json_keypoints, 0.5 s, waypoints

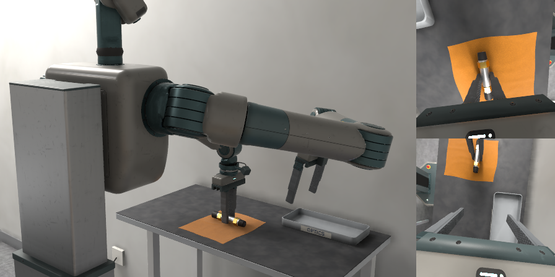R 619 -259 149, 2 24 -97, 100 -8 0, 128. L 570 -5 17, 0 0 -100, -100 8 0, 24. Base. Camera -787 -948 677, 78 59 -22, 61 -80 0
{"right": {"points": [617.1, -288.4, 264.9, 545.3, -253.0, 148.8, 692.8, -265.1, 148.2]}, "left": {"points": [569.7, -5.1, 136.6, 547.9, -3.4, 16.5, 591.7, -6.7, 16.6]}, "base": [0.0, 0.0, 0.000]}

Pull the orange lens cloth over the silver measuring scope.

{"right": {"points": [617.6, -285.3, 263.6, 552.3, -250.4, 147.5, 686.9, -261.5, 147.0]}, "left": {"points": [570.0, -4.5, 138.6, 539.2, -2.2, 18.6, 601.0, -6.9, 18.7]}, "base": [0.1, 0.1, 0.000]}
